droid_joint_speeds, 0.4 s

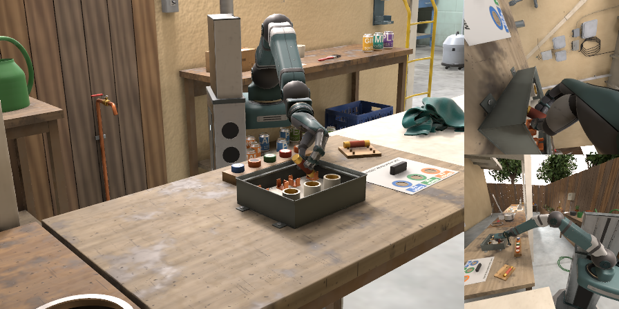R joints 94 51 69 -5 -38, 1 -808 68, -40 -51 -76, 44 -84 32, 16, tips 13 30 124, 21 60 125, 5 63 126. Torso joints 491. Base. Camera -332 -2075 511, 11 95 -30, 99 -13 -3

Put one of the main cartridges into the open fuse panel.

[0.01, 0.11, -0.09, -0.04, -0.03, 0.99, 0.000, 0.000, 0.000, 0.000, 0.000, 0.000, 0.000, 0.000, 0.000, 0.000, 0.000, 0.000, 0.000]
